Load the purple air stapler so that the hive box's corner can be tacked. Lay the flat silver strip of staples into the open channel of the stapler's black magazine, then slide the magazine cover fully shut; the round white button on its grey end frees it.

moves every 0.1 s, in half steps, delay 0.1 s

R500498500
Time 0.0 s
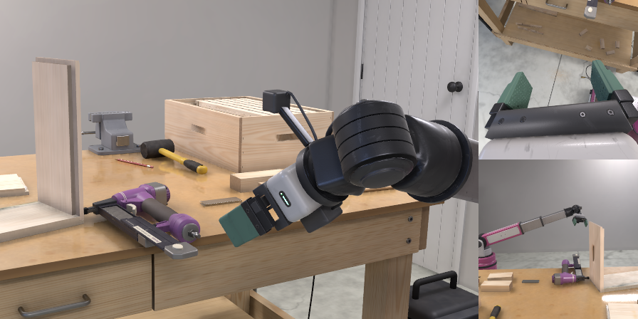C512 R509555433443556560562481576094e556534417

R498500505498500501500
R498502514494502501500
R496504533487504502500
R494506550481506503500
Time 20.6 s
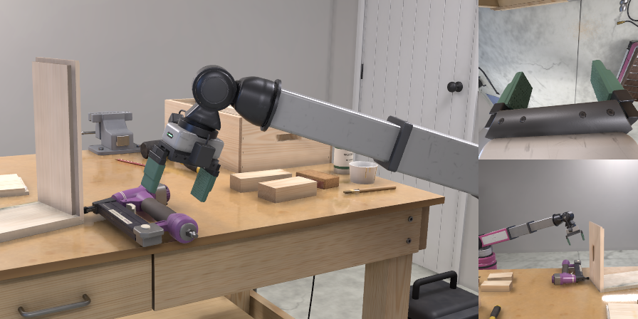C512 R476570512466594497576529558094e516531515

hold
hold
hold
hold
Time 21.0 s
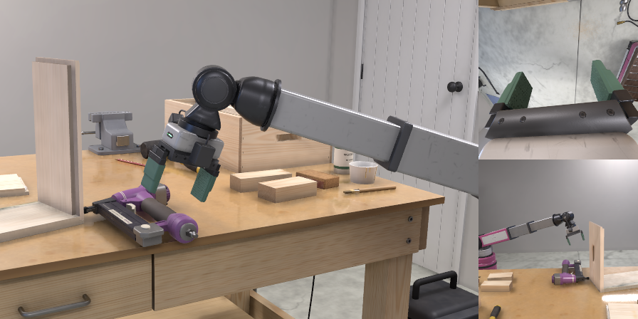C512 R476570512466594498576529558094e516531515

done
